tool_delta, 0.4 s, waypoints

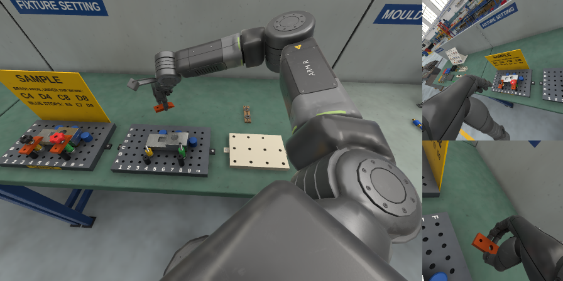R -185 441 527, 0 100 0, -53 0 85, 23, tips 16 25 124, 23 63 125, 6 63 125, -10 42 56, -22 42 51. L -396 117 160, 0 100 0, 62 0 -79, 96, tips 15 12 123, 21 -106 124, 4 -106 125, -13 -107 122, -28 -104 102. Base. Head -38 51. Camera 546, 1 79 62, 100 -1 0

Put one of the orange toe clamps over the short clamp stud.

R564429480501501447485t502523493i498489496m499489496r500500500l500500500 L500500500 B500500500 E500500
